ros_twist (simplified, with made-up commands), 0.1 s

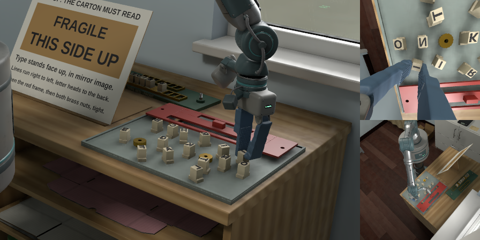R 589 -292 34, 0 0 -100, 7 100 0, 19. Base. Camera -241 -1151 576, 56 74 -37, 81 -58 6

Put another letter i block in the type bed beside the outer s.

twist: {linear: {x: 0.000, y: 0.000, z: 0.029}, angular: {x: 0.00, y: 0.00, z: 0.00}}
gripper: {position: 0.014}
cmd_vel: {linear: {x: 0.000, y: 0.000}, angular: {z: 0.00}}
